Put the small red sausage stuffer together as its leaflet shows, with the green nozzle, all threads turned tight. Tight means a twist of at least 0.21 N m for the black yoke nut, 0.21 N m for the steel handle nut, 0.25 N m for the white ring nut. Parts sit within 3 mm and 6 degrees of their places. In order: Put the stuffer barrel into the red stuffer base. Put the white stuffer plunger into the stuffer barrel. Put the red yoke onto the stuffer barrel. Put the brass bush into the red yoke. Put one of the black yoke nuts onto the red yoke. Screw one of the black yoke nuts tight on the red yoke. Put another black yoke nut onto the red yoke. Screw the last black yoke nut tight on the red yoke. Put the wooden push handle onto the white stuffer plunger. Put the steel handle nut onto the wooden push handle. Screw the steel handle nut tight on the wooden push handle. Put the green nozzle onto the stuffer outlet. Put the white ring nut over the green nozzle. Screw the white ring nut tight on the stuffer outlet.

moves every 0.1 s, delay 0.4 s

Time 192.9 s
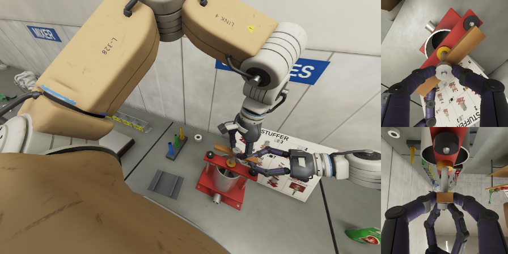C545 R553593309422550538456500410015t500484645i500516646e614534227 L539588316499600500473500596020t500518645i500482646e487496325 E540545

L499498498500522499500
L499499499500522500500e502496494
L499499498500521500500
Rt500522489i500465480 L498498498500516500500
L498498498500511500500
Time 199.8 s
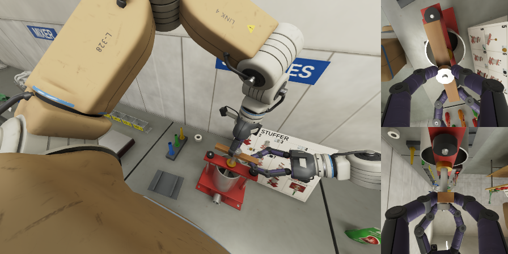C545 R553593308422550538456499410015t500484644i500516646e614534226 L538588316500600500568500573017t500517645i500484645e487492321 E540545

hold
hold
L504498495500507499500t500485493i500524488
L504498494500513499500t500488494i500521489
L504498494500515499500t500489495i500519491
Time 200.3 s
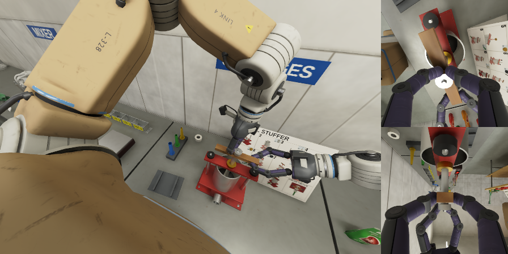C545 R554593308422550538456499410015t500484644i500516646e615534226 L537588317499600501569500572002t500509642i500490643e487492321 E540545

L504498494499515500500t500491496i500516493
L504498494499510500500t500493497i500514494
Lt500494498i500511496
Lt500497499i500506498
Lt500500499i500502500
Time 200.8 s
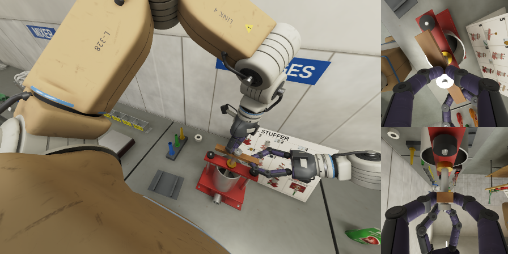C545 R554593308422550538456499410015t500484644i500516646e615534226 L537588317500600501578500562002t500509643i500491643e487491321 E540545

Lt500501500i500500499
Lt500505501i500496501
Lt500512502i500487502
Lt500516502i500482503
Lt500513501i500485501
Li500490501
Lt500502500i500496500
